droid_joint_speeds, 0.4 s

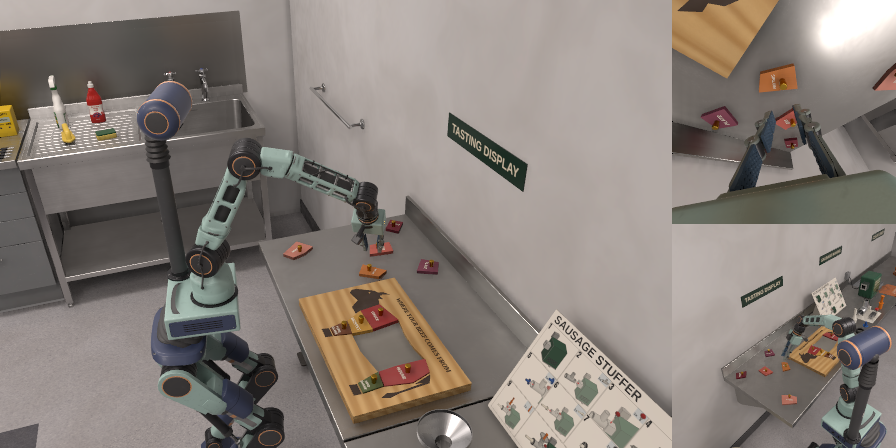R joints 24 20 15 98 27 59 -90, 548 17 111, 19 44 -88, -91 41 1, 34. Torso joints 266. Base. Camera 155 -1556 1142, 15 85 -50, 98 -19 -2

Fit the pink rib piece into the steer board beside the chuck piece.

[-0.37, 0.19, 0.10, -0.07, -0.04, -0.35, 0.37, 0.75, 0.000, 0.000, 0.000, 0.000]
